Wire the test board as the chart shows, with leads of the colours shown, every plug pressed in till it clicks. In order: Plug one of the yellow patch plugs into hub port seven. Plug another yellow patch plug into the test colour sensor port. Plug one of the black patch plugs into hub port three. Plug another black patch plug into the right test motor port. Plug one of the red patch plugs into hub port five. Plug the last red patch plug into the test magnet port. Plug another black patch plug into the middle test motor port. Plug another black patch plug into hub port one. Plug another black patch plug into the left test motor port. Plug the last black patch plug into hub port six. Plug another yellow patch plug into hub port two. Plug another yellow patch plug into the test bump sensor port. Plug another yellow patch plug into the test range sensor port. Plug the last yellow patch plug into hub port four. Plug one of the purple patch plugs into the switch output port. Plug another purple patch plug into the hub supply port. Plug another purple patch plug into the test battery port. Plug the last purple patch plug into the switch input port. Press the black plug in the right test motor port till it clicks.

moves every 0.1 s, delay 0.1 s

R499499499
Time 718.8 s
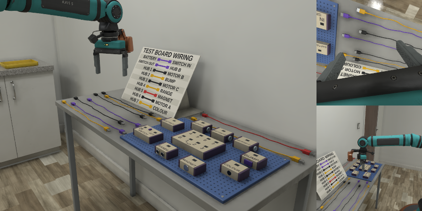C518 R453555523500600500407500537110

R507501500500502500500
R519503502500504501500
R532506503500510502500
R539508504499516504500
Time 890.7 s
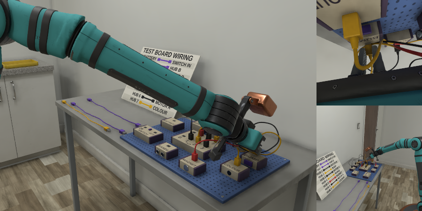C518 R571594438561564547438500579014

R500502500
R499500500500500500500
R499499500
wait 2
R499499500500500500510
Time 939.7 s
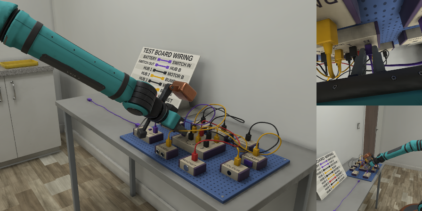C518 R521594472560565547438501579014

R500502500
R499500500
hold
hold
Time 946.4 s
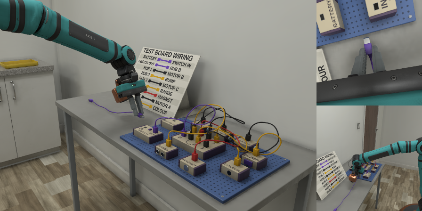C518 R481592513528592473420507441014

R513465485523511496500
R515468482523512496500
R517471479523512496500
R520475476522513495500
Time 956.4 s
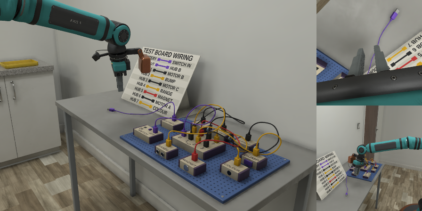C518 R457573535496598520481479596022

R474505526494519516500
R476508526494519516500
R480511525495520515500
R482514524495520515500
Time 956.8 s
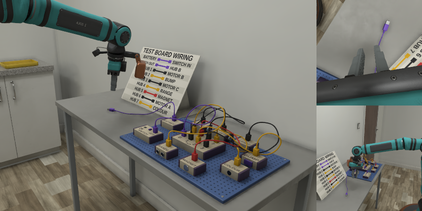C518 R451575543484597516502484599022

R485516523496520515500
R488519523497520515500
R491522522497521515500
R494524521498521514500
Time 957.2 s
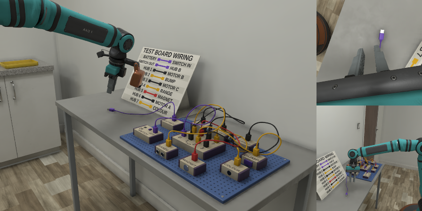C518 R446580550473595517526490596022

R497530522498521514500
R499534524499519513500
R501536523499514510500
R501532520
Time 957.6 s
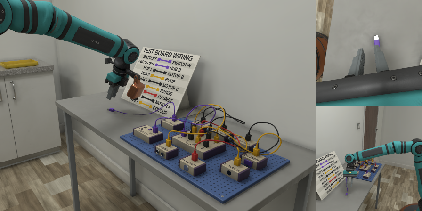C518 R446590557463590522547498588022

R500521513
hold
hold
hold
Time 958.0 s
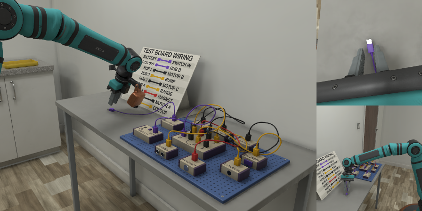C518 R446597562461589523551500586022

R499500500
R499509500500499500500
R499519501
R499523501
R499520501500499500500
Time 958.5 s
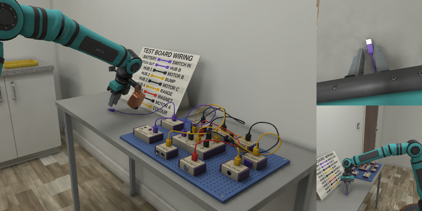C518 R446600562461589523551500586022

R499512500
R499506499
hold
R499499499500500499478
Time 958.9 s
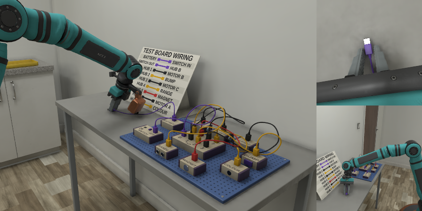C518 R446605562460589523550500587022

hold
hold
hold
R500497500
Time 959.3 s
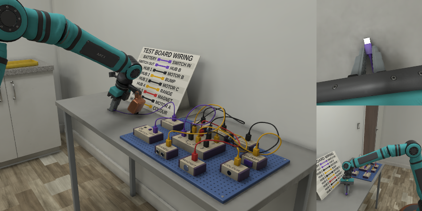C518 R446605562461589523550500587014

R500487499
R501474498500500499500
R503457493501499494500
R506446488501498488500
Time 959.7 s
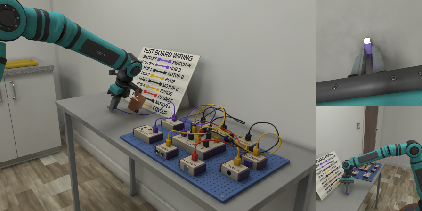C518 R446601562461589523550500587014

R509442483501497482500
R511445479500496478500
R513452474500495476500
R514459470500495475500
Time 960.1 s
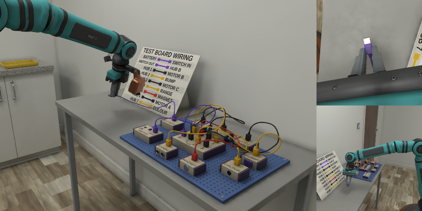C518 R449584557477595522546490588014

R516467465499494475500
R517475462498493475500
R518483460498492475500
R518489459498492475500
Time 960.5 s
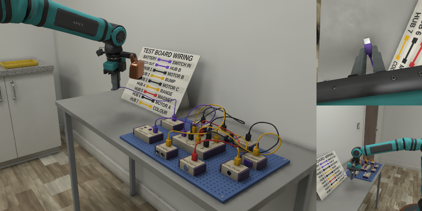C518 R455574545505598520534479592014

R517492459498491475500
R516494459497490476500
R515495460497489476500
R515495461497488477500
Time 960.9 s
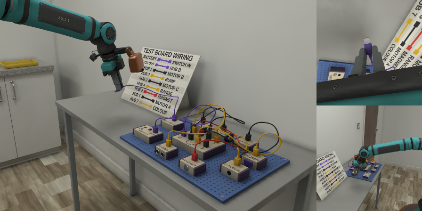C518 R460572534525595520520475595014

R515495462497487477500
R515496462497487478500
R514497463497486478500
R513496463498486479500
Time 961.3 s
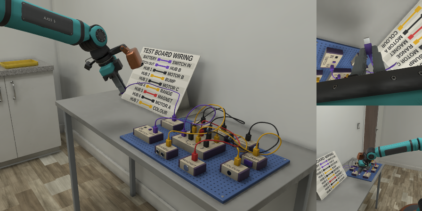C518 R465571522545587522501475597014

R512496464498485479500
R512496465498484480500
R512497465498484480500
R512497466499484480500
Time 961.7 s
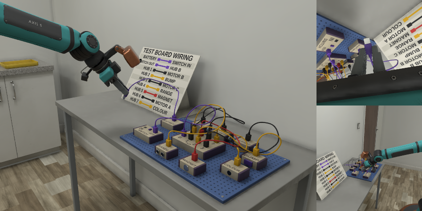C518 R469570511559576528480480596014

R511498466499484480500
R510499466500483481500
R510501466500483481500
R510502467500483482500
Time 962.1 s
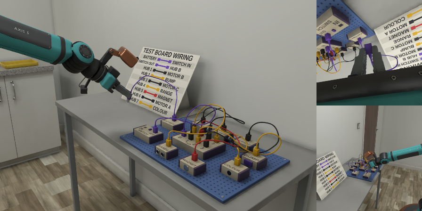C518 R473570500567563539459488590014

R508504474500487485500
R506505482500491490500
R505507489501494493500
R504508492501496495500
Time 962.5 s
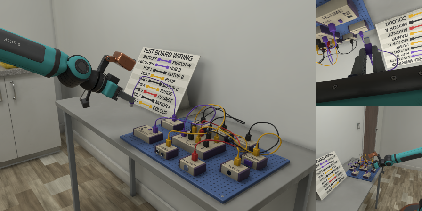C518 R476572493570552549445495583014

R504508493500496495500
R505507492500497495500
R505506492500497495500
R506508493501496496500
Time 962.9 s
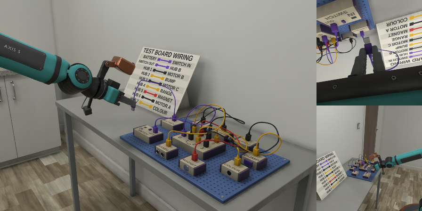C518 R477574491571548552442498581014

R512517496501496497500
R521527500500496498500
R526534503
R525535505
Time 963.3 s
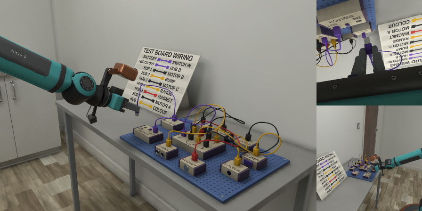C518 R481580490570546555439500579014

R518528504
R510517502
hold
hold
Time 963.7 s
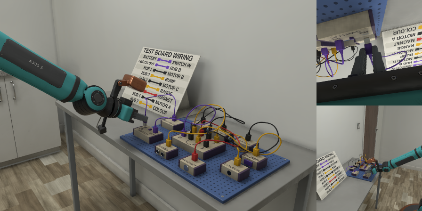C518 R487589491570546555438500579014

hold
hold
hold
R499502500
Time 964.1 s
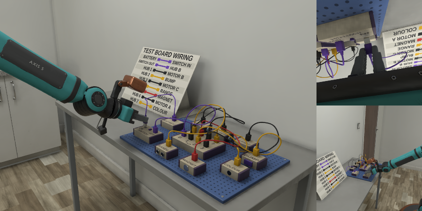C518 R487589491570546555438500579014

R499505500
R499508500
R499510500
R499512500
